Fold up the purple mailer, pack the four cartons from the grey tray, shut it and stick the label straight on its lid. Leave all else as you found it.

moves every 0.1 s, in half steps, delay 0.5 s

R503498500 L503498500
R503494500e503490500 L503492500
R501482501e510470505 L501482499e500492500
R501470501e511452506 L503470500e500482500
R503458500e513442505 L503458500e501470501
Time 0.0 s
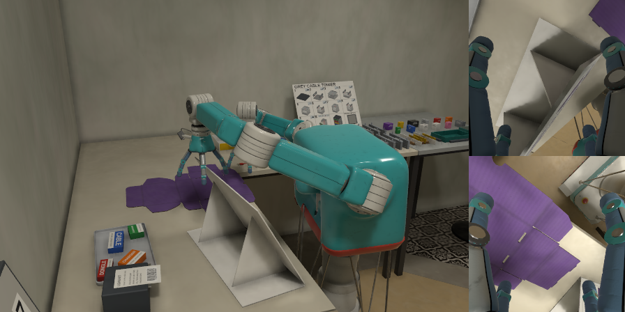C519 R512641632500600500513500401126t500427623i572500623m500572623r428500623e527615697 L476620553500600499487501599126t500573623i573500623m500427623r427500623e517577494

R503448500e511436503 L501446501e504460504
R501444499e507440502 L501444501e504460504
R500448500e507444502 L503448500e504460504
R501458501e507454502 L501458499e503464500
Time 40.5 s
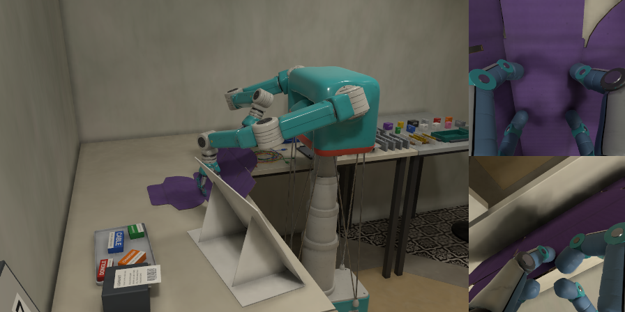C519 R512639673458586472428450452003t500503622i520500591m500519591r481500589e502608752 L475673637500600500454500411066t500539623i539500623m500460623r460500624e530600595

R515580506493498509500e539548524 L504510501r495500501
R506568503495500507500e530532517 L508478501i501500501e498484486
R502552500497500506500e521520509 L517444505r496500501e497464469
R504528501497500504500 L548434516i501500500r501500500e501464458
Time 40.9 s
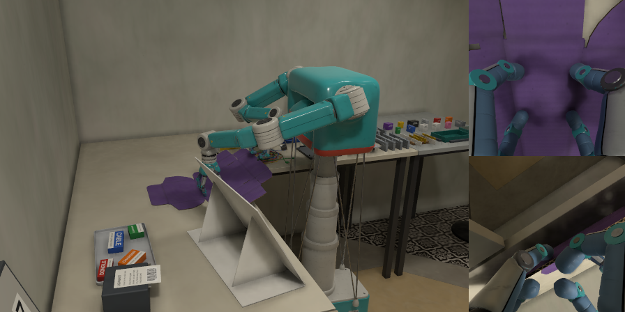C519 R523659676450580467433440456006t500500623i520500591m500519591r481500591e510622755 L475673637500600500454500411066t500539623i539500623m500460623r460500623e530599595

L581458527i500500499r504500499e507480455
L571498523
L544532513r503500499
L525544506
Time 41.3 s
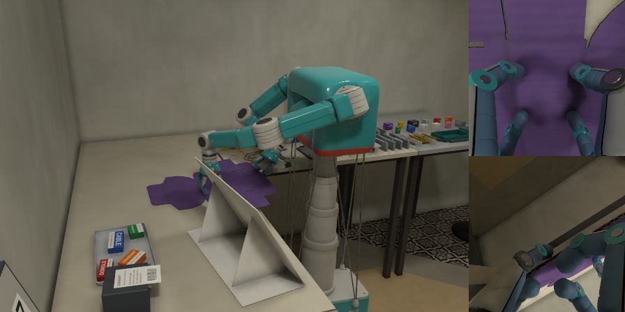C519 R525675677446576464437435458006t500500623i520500591m500519591r481500591e516629758 L476672637501600500454500411066t500539623i539500624m500460624r457500624e530598593

Rr499500500 L516540502
L510534502
L506528501
L504516501
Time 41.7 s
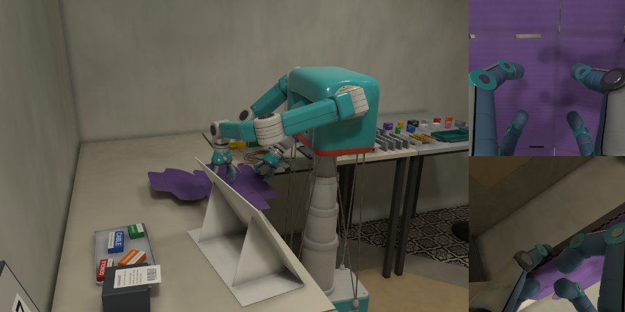C519 R525678677444574463438433459006t500500623i520500591m500519591r481500591e517630759 L490665642500600500454500411066t500539623i539500623m500460624r459500623e531595585

Rr500500501
hold
hold
R505480505 Li500500501
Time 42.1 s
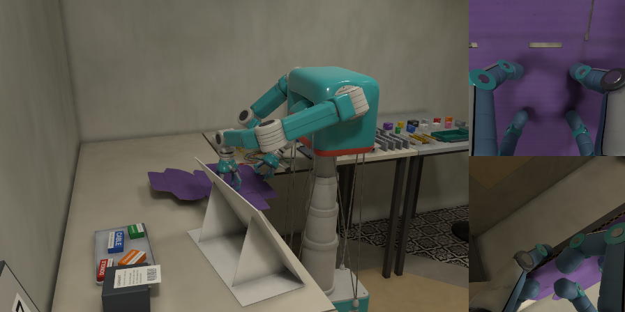C519 R525678677444574463438433458006t500500623i520500591m500519591r481500590e517630759 L493673643500600500454500411066t500539623i540500623m500460623r460500623e532599586

R511460510500498500500 Lr500500501
R501448504
R488444498e481476495
R477446492t500504498e475470492
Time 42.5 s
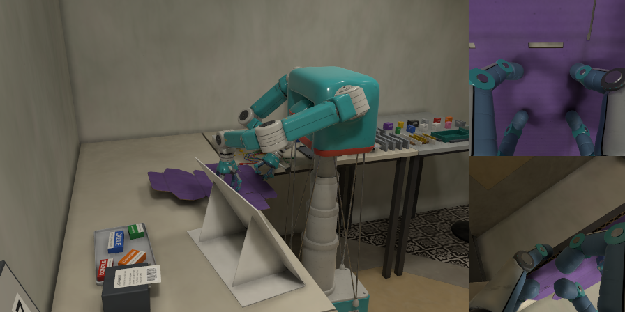C519 R526678677444574463438433459006t500500623i520500591m500519591r481500590e517630759 L493673643500600500454500411066t500540623i540500623m500460623r460500623e532599586

R467448489500500498500e473468494
R456456485505500493500e471462493 Li500500501m500499500
R446466481508502487500t500508496e471458493
R442478481510502485500t500509495e475460494
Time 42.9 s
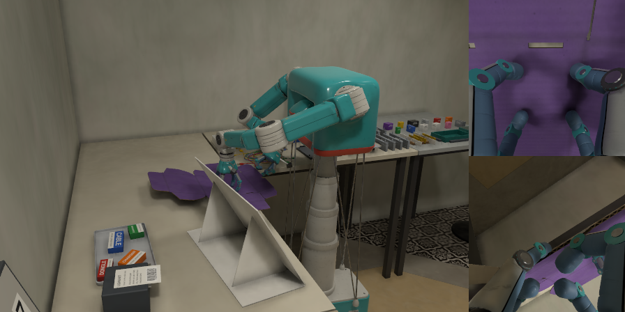C519 R527672678444574463439433458010t500496625i520500591m500519591r480500591e516629759 L493673643500600500454500411066t500540623i540500623m500460623r460500623e532600586

R442490481512500486500t500510495e479466493
R448500482510500485500t500511494e483472493
R456506485508500485500t500511494
R462510486508500487500t500511494 Li501500502
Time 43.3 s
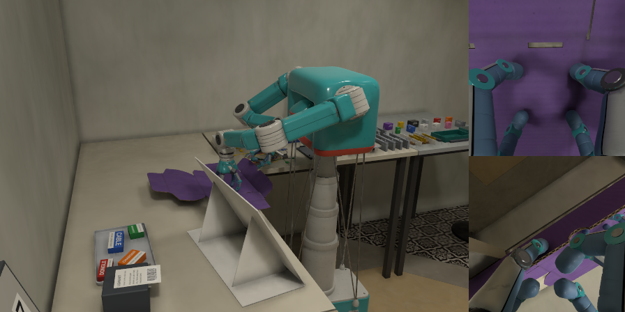C519 R519661676448578465436437456013t500493627i520500591m500519591r480500591e509619758 L493673643500600500454500411065t500539623i540500623m500461623r460500623e532599586

R465514488507500491500t500508495
R479510493
R490502496500502498500t500504497 L504516499
Rt500503498
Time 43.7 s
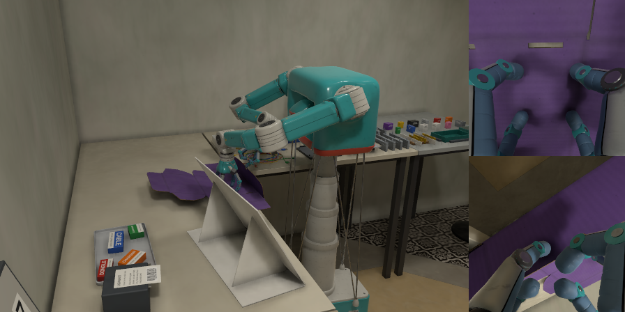C519 R510659673456585471430447452009t500497625i520500591m500519591r480500591e506614756 L493673643500600500454500411066t500539623i539500623m500460623r460500623e532599586

R498502500500500500500t500501499 Li502500502r501500500
hold
Rt500499500
R498500500t500499501
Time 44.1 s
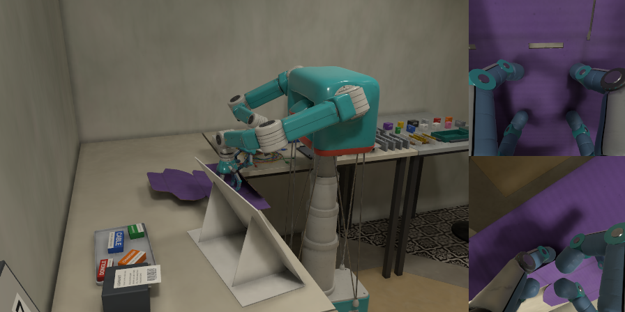C519 R504662671463589475427455449003t500503622i520500591m500519591r480500591e505612755 L493673643500600500454500411066t500539623i539500623m500460623r460500623e532599586

R500498502t500497502 Li503500502m500501500r502500501
R513490506497500506500t500496503
R529482511492500511500
R542482515490500515500t500496503
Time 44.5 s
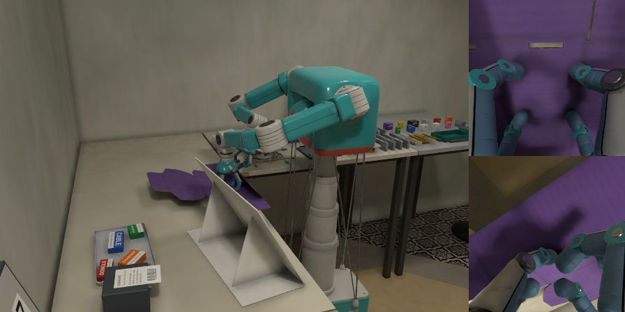C519 R503662671463589474426455450000t500506619i520500591m500519591r480500591e505612755 L493673643500600500454500411066t500539623i539500623m500460623r460500623e532599586

R544478519490498515500t500495503 Li503500501
R515456535495482507500e493466547
R476436551498466502500e485416593 L507510495500500500500
R438444557493460503500 L519484485500494500500
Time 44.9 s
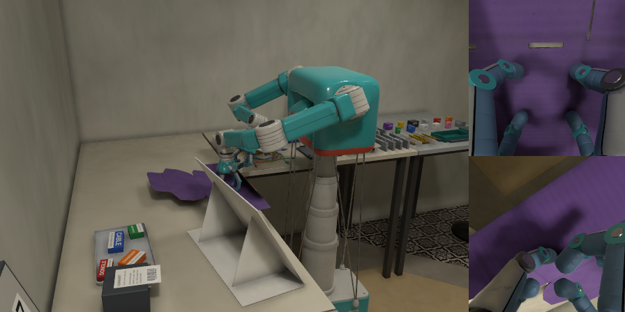C519 R505660672460587473428451451002t500504621i520500591m500519591r480500591e505613756 L493673643500600500454500411066t500539623i539500623m500460623r460500623e532599586

R416466560489462508500t500501499 L531456470500484500500
R405480562482468511500t500502499 L538452451500468500500i500500499
R405488564480470513500 L545472432498456500500i498500499r499500499
R406496568475472514500 L547488422498452500500
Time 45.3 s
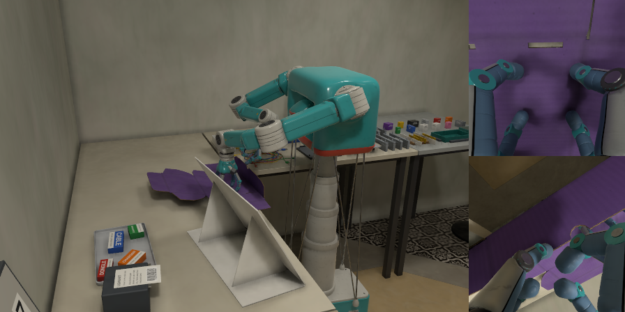C519 R510652678456582464437443448007t500498624i520500591m500519591r480500591e504606767 L493673643500600500454500411065t500539623i539500623m500461623r460500623e532599586

R412502567474476512500 L542494424500452500500
R433502554478482511500 L534496441500460500500
R451498539484486510500 L525496457498472500500e526492464
R461500530487490506500 L522496465498478500500e521490471
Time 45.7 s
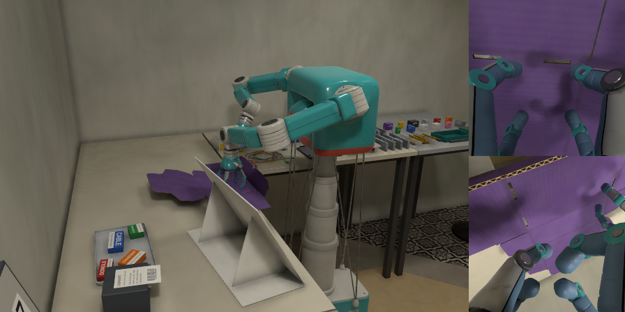C519 R494646689462576448454435439007t500499623i520500591m500519591r480500591e511593789 L498667636500600500466500406065t500539623i542500624m500461623r461500624e535596577

R459500532487492506500 L522498465500478498500e525494470
R467498527489492504500e476450470 L524506461500476498500
R486498514e490480486 L528524454500470500500
Re498500498 L525528459498472500500
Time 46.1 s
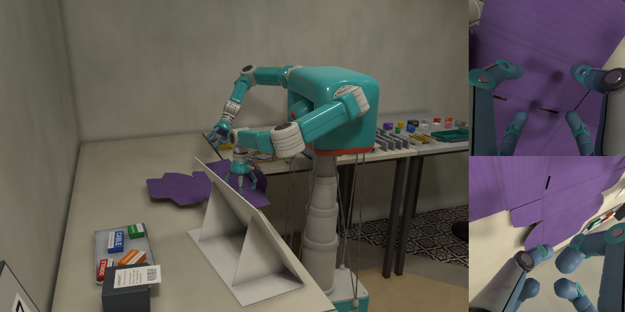C519 R475645703466562429472421445005t500500623i520500591m500519591r480500591e520581802 L507666621500600499501499400065t500539623i540500623m500461623r460500623e544595561

L514514478
hold
L502498500500500500500
R502498500
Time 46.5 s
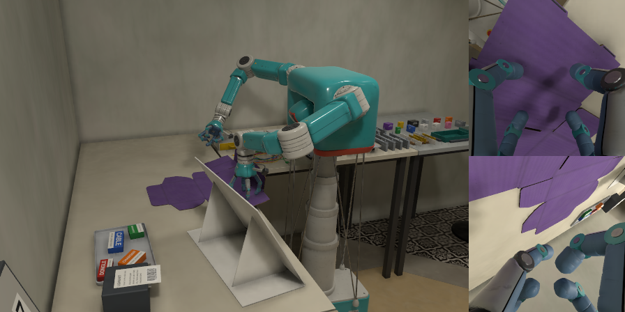C519 R466645710469553421480415451005t500500623i520500591m500519591r480500591e515569796 L513667611501600499521499402065t500539623i540500623m500461623r460500623e552595552

hold
Rt500497501i500500502m500501502r500500502
Rt500481506i507500516m500507516r493500516
Rt500455508i526500531m500526531r474500531
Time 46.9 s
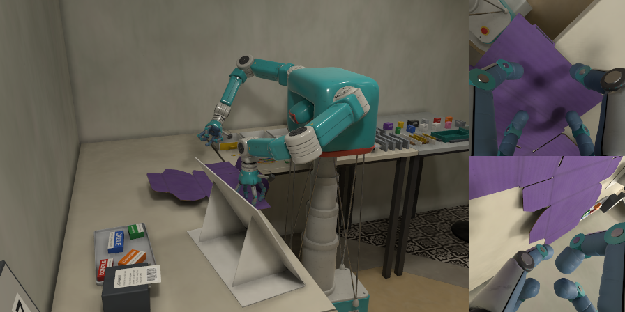C519 R466646710469553421480415451005t500500623i520500591m500519591r480500591e515569796 L515670607501600498530498405065t500539623i540500623m500461623r460500623e554596551

R502496500500500502500t500441502i545500529m500545529r455500529
Rt500449495i543500516m500543516r457500516
Rt500467492r473500503
Ri514500498m500514498r486500498
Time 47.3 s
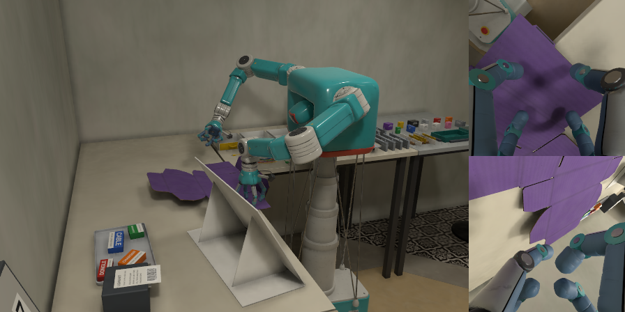C519 R466646710469553421480415451008t500498624i520500592m500520592r480500593e515569796 L515670607501600498531498405065t500539623i540500623m500461623r460500623e554596551

Rt500494497i507500499m500507499
hold
R501498504 L500498502 B500500501
R503498507500502500500 L497498506 B500500504
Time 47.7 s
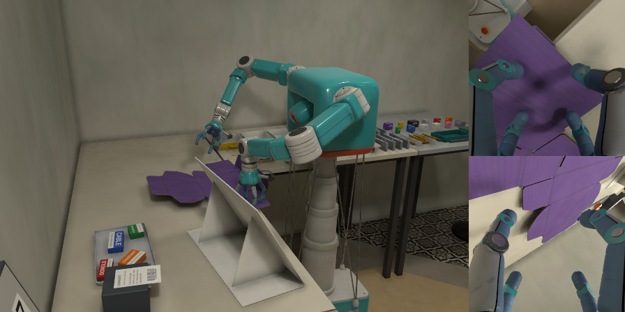C519 R466645710468553421481415451102t500443629i558500625m500558625r441500625e516569797 L515670607501600498531498405065t500539623i540500623m500461623r460500623e554596551

R505498509 L497498506500502500500 B501500509
R509498509500502500500 L499496506 B502500515
R511496510500502500500 L501496506500502502500 B501500519
R512496514500504500500 L498498510500504502500 B501501521
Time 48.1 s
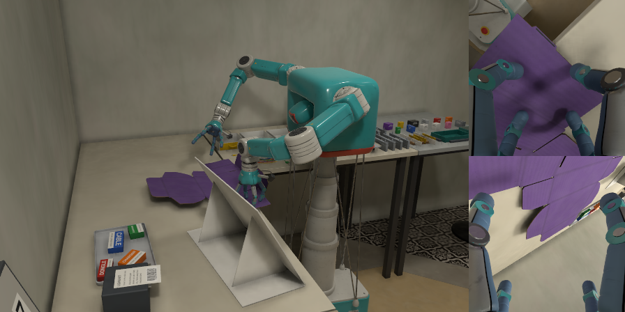C519 R466645710468553421480415451126t500428623i573500623m500573623r428500623e516569797 L515670607501600498531498405065t500539623i540500623m500461623r460500623e554596551

R512496523500504500500 L495498513500506500500 B502502521
R511498527500506500500 L488498516500506500500 B502503519
R511498525500506500500 L488498518500506500500 B502504517
R514496526500506500500 L490496516500506500500 B501504513
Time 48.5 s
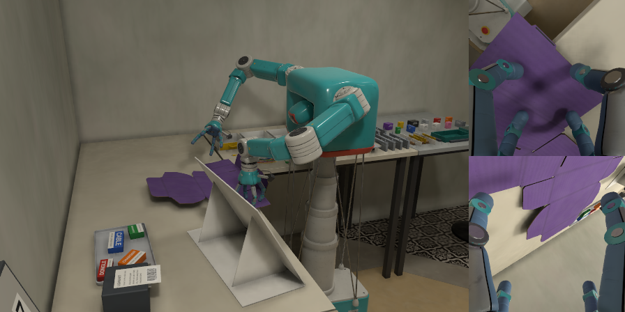C519 R465646709469553421481415451126t500427623i573500623m500573623r427500623e513570797 L516670606501600498532498405065t500539623i540500623m500461623r460500623e557596551

R512496524500506500500 L490496514500506500500 B501505508
R511498521500504500500 L493496513500506500500 B501506505
R506498516500504500500 L491498510
R505496512 L494498507500502500500
